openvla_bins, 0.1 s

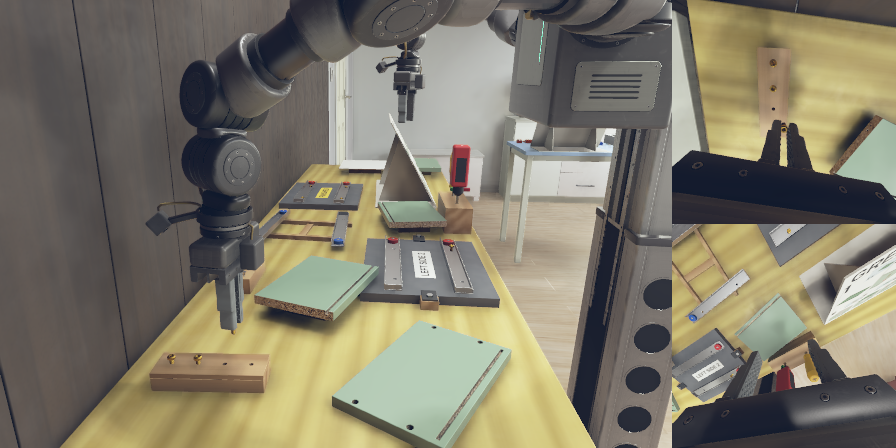R 194 -294 1308, 0 95 30, 41 -27 87, 64. L -140 125 639, -1 95 30, 22 -29 93, 10. Base. Camera 396, 0 -96 -30

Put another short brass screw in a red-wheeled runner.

128 128 128 128 128 128 149 139 121 146 128 126 127 16 128 128 128
